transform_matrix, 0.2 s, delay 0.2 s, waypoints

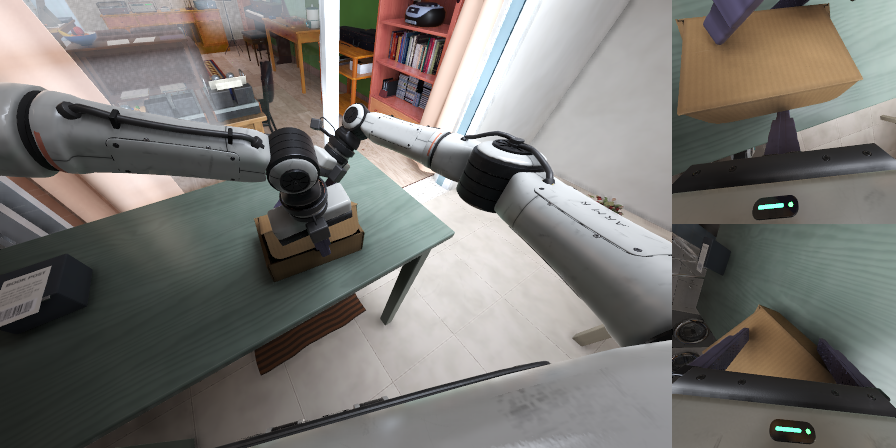R 583 -4 882, -17 65 -74, 54 -57 -62, 128. L 430 -50 892, 16 -14 -98, 17 -97 17, 0. Base. Head -12 49. Camera 146 -16 1299, 65 -14 -75, -21 -98 0
right matrix: 0.825 0.540 -0.166 0.583 0.504 -0.571 0.648 -0.004 0.255 -0.618 -0.743 0.882; gripper: 0.128
left matrix: 0.974 0.166 0.156 0.430 0.189 -0.971 -0.145 -0.050 0.128 0.171 -0.977 0.892; gripper: 0.000
base: 0.000 0.000 0.000
head: -0.209 0.849

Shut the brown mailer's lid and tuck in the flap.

right matrix: 0.827 0.538 -0.166 0.581 0.504 -0.574 0.645 -0.004 0.252 -0.617 -0.746 0.882; gripper: 0.127
left matrix: 0.973 0.166 0.159 0.441 0.189 -0.971 -0.145 -0.047 0.131 0.172 -0.976 0.892
head: -0.226 0.848
